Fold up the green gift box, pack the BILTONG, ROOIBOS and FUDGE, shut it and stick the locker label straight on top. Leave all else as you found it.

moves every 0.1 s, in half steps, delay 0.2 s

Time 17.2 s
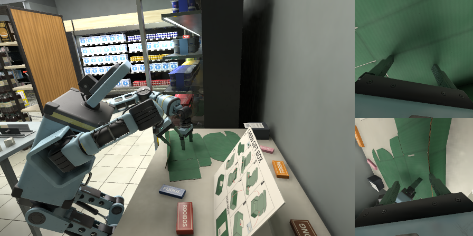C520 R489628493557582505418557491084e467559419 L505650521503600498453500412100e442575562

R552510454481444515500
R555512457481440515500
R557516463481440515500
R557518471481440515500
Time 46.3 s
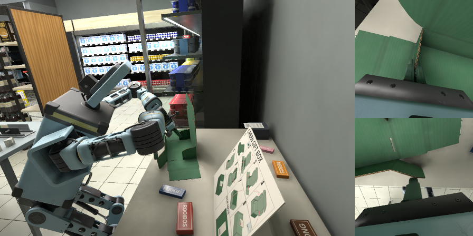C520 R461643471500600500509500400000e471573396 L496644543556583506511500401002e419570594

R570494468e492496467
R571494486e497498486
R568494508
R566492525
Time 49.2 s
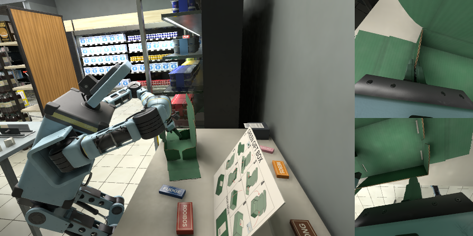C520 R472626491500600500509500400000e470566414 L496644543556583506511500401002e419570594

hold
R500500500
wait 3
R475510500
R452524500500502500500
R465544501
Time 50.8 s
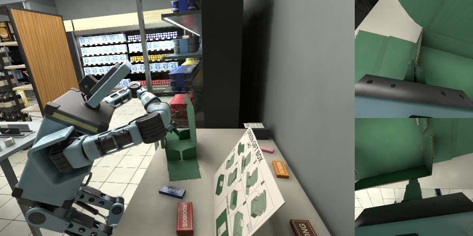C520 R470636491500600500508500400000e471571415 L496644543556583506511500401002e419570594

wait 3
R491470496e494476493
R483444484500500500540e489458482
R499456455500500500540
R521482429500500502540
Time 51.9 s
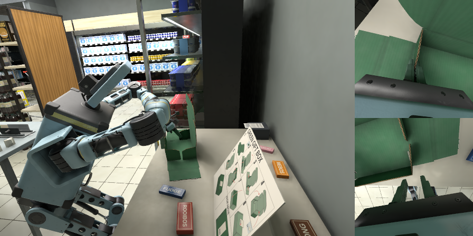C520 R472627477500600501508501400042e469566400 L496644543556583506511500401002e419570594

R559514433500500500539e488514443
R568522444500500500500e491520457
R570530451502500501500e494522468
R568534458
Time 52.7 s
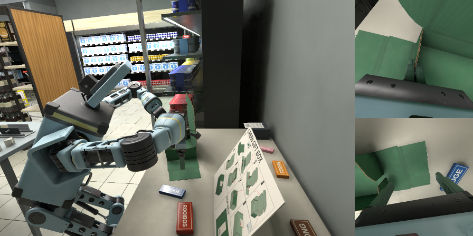C520 R495637452499600505508505400109e466575378 L496644543556583506511500401002e419570594

hold
R502504501
hold
hold
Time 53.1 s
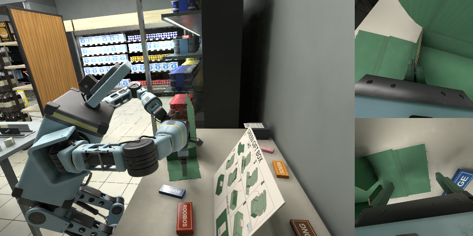C520 R496643451500600505508505400109e466578378 L496644543556583506511500401002e419570593

hold
R502518501
R503536503
R503544505502500500500
R502540508
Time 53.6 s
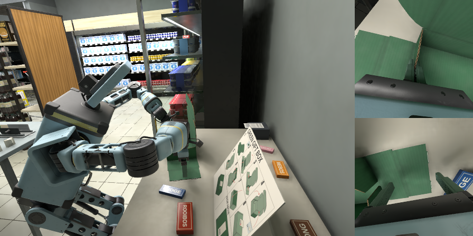C520 R496646451500600505508505400109e467579378 L496644543556583506511500401002e419570593

R502526522
R499508535
R499490535502500501500e509492527
R499472527e503484514
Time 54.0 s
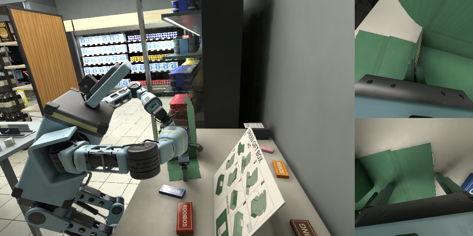C520 R497652454500600505508505400110e468583380 L496644543556583506511500401002e419570593

R500458525e501480510
R497456530e502482510
R497456536e502480518
R498468532
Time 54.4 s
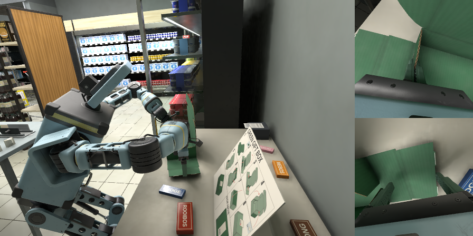C520 R497646457499600503507503400110e469580384 L496644544555583507512500401002e419570594

R501504496
R503544456 L496520493
R506560457
R504554484 L497520495501504504500
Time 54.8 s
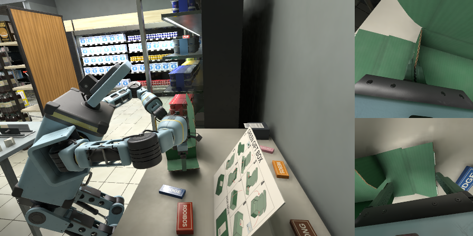C520 R496643457500600504508504400110e469577385 L496644544555583507512500401002e419570593

R499532513
R498506525
R500478531
R500454533504500501500e505472519
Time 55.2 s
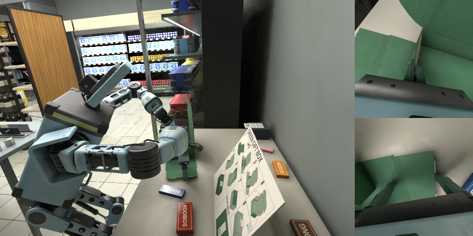C520 R496651455500600506508506400109e468583380 L496644543556583506510500401002e419570593

R498438548516498500500
R494436559529498501500 L497520497
R494446567538498503500
R494464567540498504500
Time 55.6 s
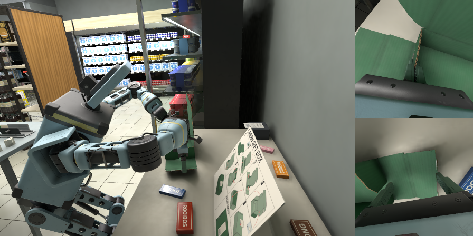C520 R496641460500599510507510401110e468578383 L496644543555583507511500401002e419570593

R498478565540498504500
R497490561538498503500
R496510559530500503500
R498526550517500502500
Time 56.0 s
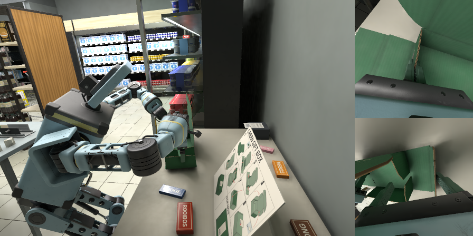C520 R495634474497593537507537408110e468581382 L496644543555583507511500401002e419570594

R500536539e507516521
R500536525500500500500
R501510498487500499500
R502484475473500499500
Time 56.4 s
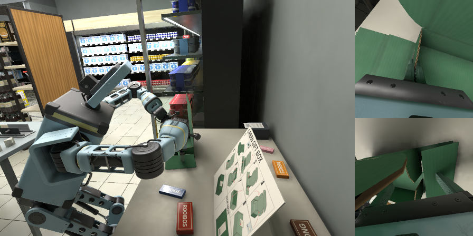C520 R494639483496589546507546412110e470586385 L496644543555583506511500401002e419570594

R504492460465500499500
R503520456465500499500
R506542457467500498500
R505554464468500498500
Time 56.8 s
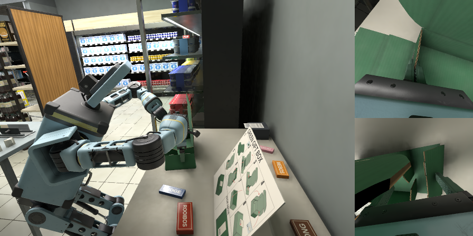C520 R495639478498596527508527404109e471581390 L496644543555583506511500401002e419570593

R504556476477500498500
R503550487487500499500
R502530493e501502506
R501510498e501498504
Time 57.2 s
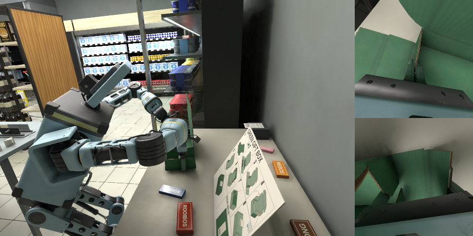C520 R495650471499600507508507401109e472581394 L496644543555583506511500401002e419570593

hold
R501508498500500500500
hold
R499506502500502500500
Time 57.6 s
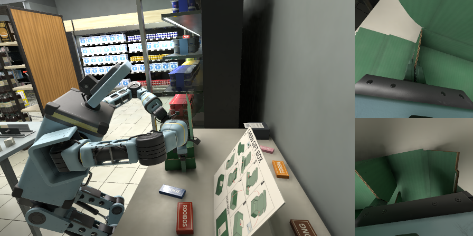C520 R495652471500600506508506400109e472582395 L496644543555583506511500401002e419570593

R488506519500506502500
R478504536502510501500
R482492534
R492478518
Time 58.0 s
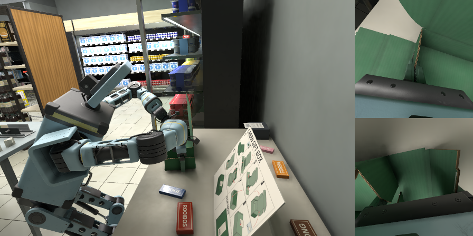C520 R494652473500600504505504400110e472582397 L496644543556583506511500401002e419570594

R499462519
R498456523508500500500
R498450533521500501500
R498448542535498501500
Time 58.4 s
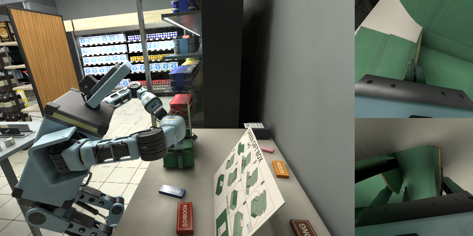C520 R492646475500600504503504400110e472580399 L496644543555583506511500401002e419570594

R499454546544498501500e495504462
R498462548546498501500
R499466546546498503500
R499470537544498503500
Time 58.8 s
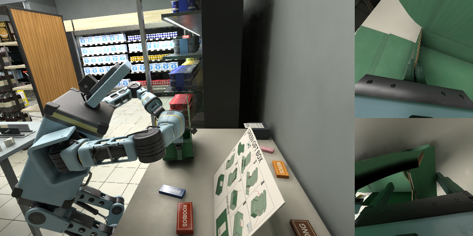C520 R492635482500597526502526403110e471578394 L496644543555583507512501401003e419570594

R502470531544500501500
R502472524543500499500
R502476518542500502500
R503482512537498501490
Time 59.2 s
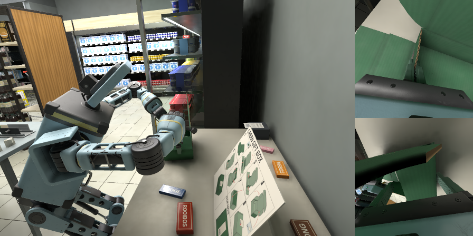C520 R492629489499584555502555416110e470583386 L496644543556583507511500401003e419570594

R502496500527498499500
R501510489515500500460 L499518494
R502522483502500501460 L500510494500502508500
R501522487496500501471 L502500493501500510500
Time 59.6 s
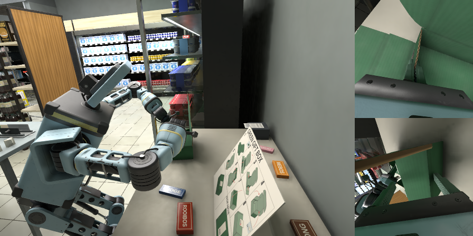C520 R492626490498569572502572431094e468591378 L496644543556583507511500401003e419570593

R502516491494500500500 L503498495
L501502496501502504500
R500502500500500500500
hold
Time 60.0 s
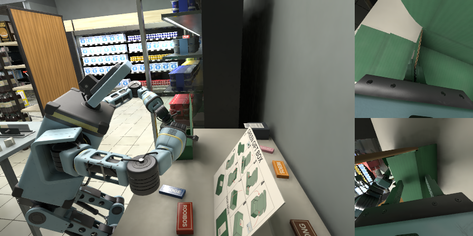C520 R492630487498571571502571429058e466593376 L497644543552585507512501401002e420569592

hold
R497512503480510493495e510464522
R497524503459518486490e517436543
R501526504456518482500e516436556
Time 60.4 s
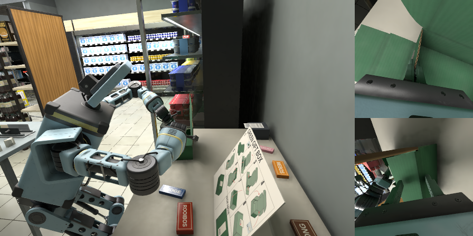C520 R492630487499572569501569428058e466593376 L497644542552585507512501401002e420569592

R510528499460514481490
R516530496466512482500
R515536494468510481489
R516536492468508479500
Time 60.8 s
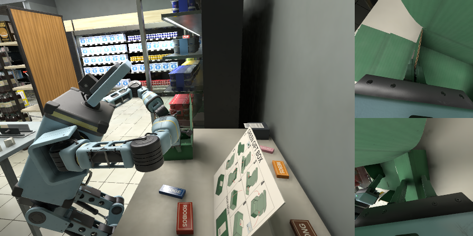C520 R493635487517588544500544410039e470580386 L497644543552585507512501401002e421568592

R518536491468506479490
R518534489464506480489
R516534490462504479490
R514534490468502479500
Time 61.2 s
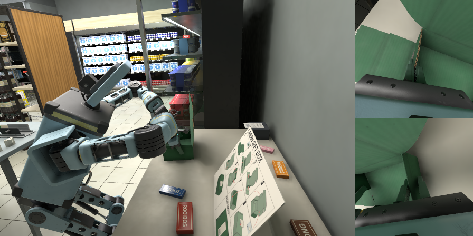C520 R495640485531592523500524403021e471576397 L497644543552585507513501401002e421569592

R513536493479502483500
R509536494487502491500
R503532495491500496500
R500524498492500500500
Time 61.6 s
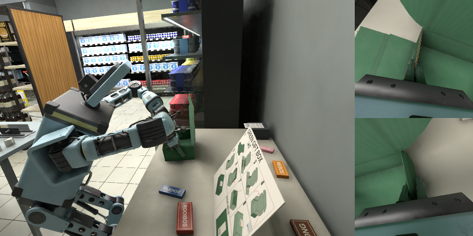C520 R498645483546589501500501400013e472573409 L496644543552585507512501401002e421569592

R500528498492500502500
hold
R501524496
hold
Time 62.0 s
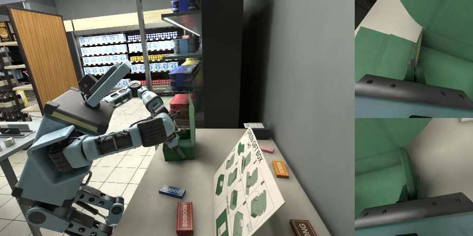C520 R498648483546589496500495400013e472574412 L496644542552585507512501401002e421569592

hold
L500502500500500502533
R501522498
hold
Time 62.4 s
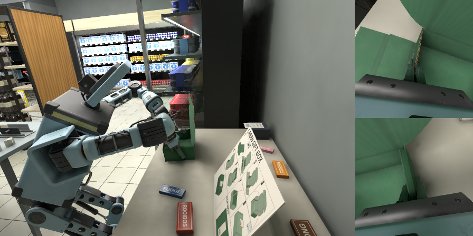C520 R498648483546589496500495400013e472574412 L496644542552585507512501401003e421569592

hold
hold
hold
L496482501
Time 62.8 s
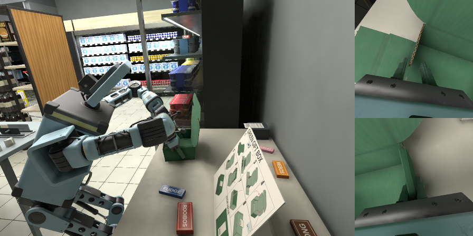C520 R498648483545589496500495400013e472574412 L496644542551586507512501401035e421569592

L482446502e472486519
Re500502506 L467422508499502513500e464492528
L454420514497504536500e472492519
L444438514495506547465
